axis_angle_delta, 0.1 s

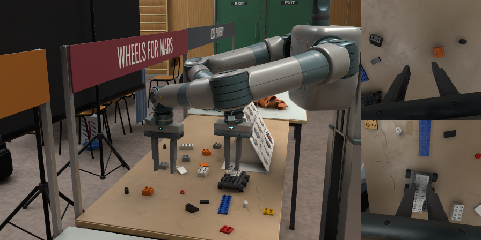R 386 134 90, 0 -1 -100, 92 -39 0, 25. L 632 170 102, 0 0 -100, 92 -38 0, 52. Base. Camera 612 1474 623, -3 -97 -26, -100 3 -1

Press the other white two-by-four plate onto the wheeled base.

right position: 0.0 0.0 -1.9; rotation: 0.77 -0.33 0.55 0.4; gripper: 0.0
left position: 0.0 0.0 0.0; rotation: 0.14 0.91 0.39 0.1
base: 0.0 0.0 0.0
